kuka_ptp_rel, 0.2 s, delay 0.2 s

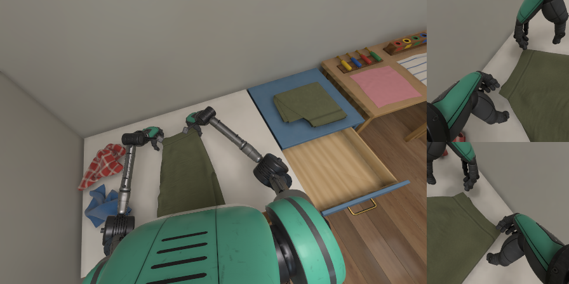R joints 55 14 -42 67 35 -63 8, 648 -63 866, -1 2 -100, 92 40 0, 62, tips 15 8 124, 21 86 126, 4 86 125, -13 86 122, -28 88 109. L joints 47 16 -28 73 33 -69 -1, 639 126 869, -2 -3 -100, -92 38 0, 62, tips 15 -8 124, 21 -85 126, 4 -86 125, -12 -86 122, -27 -88 110. Torso joints 277. Base. Camera 40 -51 1714, 51 -8 -86, -30 -95 -9

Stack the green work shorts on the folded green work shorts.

R: PTP_REL {A1 1.35, A2 -2.52, A3 0.29, A4 -6.65, A5 1.41, A6 3.36, A7 -2.98}
R: GRIP(62.5)
L: PTP_REL {A1 1.43, A2 -0.36, A3 -2.74, A4 -4.16, A5 1.67, A6 3.19, A7 1.47}
L: GRIP(61.8)
